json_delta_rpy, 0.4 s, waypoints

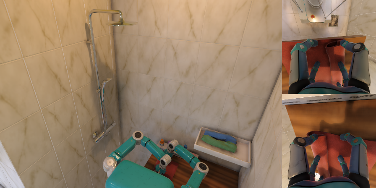R 489 -13 35, 0 29 -96, -70 -68 -20, 77, tips 0 -45 123, 45 0 123, 0 45 123, -45 0 123. L 306 -17 33, 0 27 -96, -70 69 19, 77, tips 0 45 123, 45 0 123, 0 -45 123, -46 0 123. Base. Camera -615 -357 1357, 77 42 -49, 47 -88 0

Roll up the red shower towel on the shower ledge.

{"right": {"position": {"x": 0.0, "y": -0.5, "z": 7.3}, "rotation": {"roll": -1.5, "pitch": -0.2, "yaw": 0.0}, "grip": 0.41, "thumb": {"thumb_x": 0.0, "thumb_y": 12.0, "thumb_z": 0.0}, "index": {"index_x": -12.0, "index_y": 0.0, "index_z": 0.0}, "middle": {"middle_x": 0.0, "middle_y": -12.1, "middle_z": 0.0}, "ring": {"ring_x": 12.2, "ring_y": 0.0, "ring_z": 0.0}}, "left": {"position": {"x": 0.0, "y": -0.5, "z": 6.2}, "rotation": {"roll": -1.1, "pitch": 0.0, "yaw": 0.0}, "grip": 0.42, "thumb": {"thumb_x": 0.0, "thumb_y": -12.0, "thumb_z": 0.0}, "index": {"index_x": -12.0, "index_y": 0.0, "index_z": 0.0}, "middle": {"middle_x": 0.0, "middle_y": 12.1, "middle_z": 0.0}, "ring": {"ring_x": 12.6, "ring_y": 0.0, "ring_z": 0.1}}}
